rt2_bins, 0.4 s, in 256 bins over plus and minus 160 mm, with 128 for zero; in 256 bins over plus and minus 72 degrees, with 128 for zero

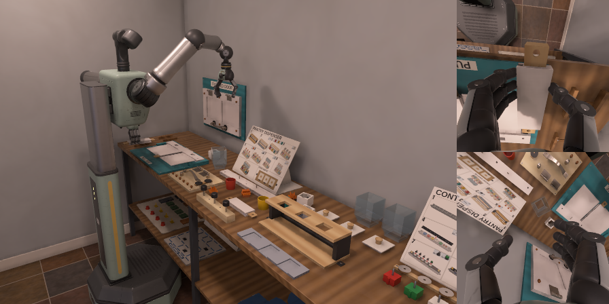R 577 -181 1281, -1 1 -100, -65 76 1, 69, tips 0 -44 145, 23 43 146, 0 42 147, -23 43 147. L 220 450 909, -1 -1 -100, 0 100 -1, 49, tips 0 34 144, 23 -32 147, 0 -32 146, -23 -33 147. Base. Camera -562 -1865 1619, 54 78 -32, 82 -57 0

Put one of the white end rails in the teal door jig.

0 128 128 128 128 128 128 117 128 128 128 128 128 128 128 128 128 128 128 128 127 128 122 128 128 128 185 128 128 128 128 128 128 128 128 128 128 128 128 128 128 128
